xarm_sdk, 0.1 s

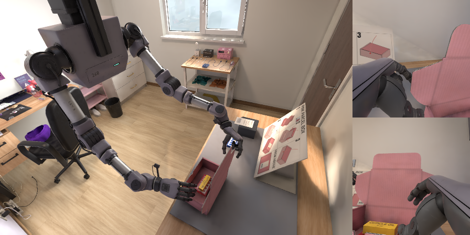R 591 -87 110, 58 61 -54, 76 -16 63, 52, tips 17 14 124, 24 81 125, 5 81 125, -14 81 122, -35 82 110. L 688 161 151, 15 -67 -73, -99 -6 -15, 35, tips 15 -12 124, 24 -81 125, 5 -44 74, -11 -40 66, -27 -38 59. Base. Camera 826 -418 865, -49 60 -63, 81 58 -8
right.set_servo_cartesian([590.9, -86.7, 109.8, 130.2, -33.8, 111.2])
right.set_gripper_position(458)
right.move_thumb(17.0, 14.2, 124.2)
right.move_index(23.6, 80.8, 125.4)
right.move_middle(5.0, 81.0, 125.4)
right.move_ring(-13.8, 81.3, 121.6)
right.move_little(-35.3, 81.8, 109.5)
left.set_servo_cartesian([688.5, 161.2, 150.8, -168.1, -42.1, -94.6])
left.set_gripper_position(311)
left.move_thumb(14.7, -12.0, 124.3)
left.move_index(23.5, -80.6, 125.4)
left.move_middle(5.0, -43.5, 74.3)
left.move_ring(-11.3, -40.1, 66.1)
left.move_little(-27.1, -37.8, 59.1)
base.move(0.0, 0.0, 0.0)

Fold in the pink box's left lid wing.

right.set_servo_cartesian([584.9, -87.1, 101.9, 130.1, -33.1, 111.3])
right.set_gripper_position(593)
right.move_thumb(5.0, -1.8, 122.2)
right.move_index(23.5, 81.0, 125.4)
right.move_ring(-13.9, 81.4, 121.6)
right.move_little(-35.4, 81.3, 109.5)
left.set_servo_cartesian([663.3, 157.1, 148.8, -168.1, -42.1, -94.5])
left.set_gripper_position(310)
left.move_thumb(14.6, -12.1, 124.3)
left.move_index(23.3, -79.9, 125.5)
left.move_middle(5.0, -43.6, 73.8)
left.move_ring(-11.5, -40.1, 65.4)
base.move(-0.1, 0.2, 0.0)
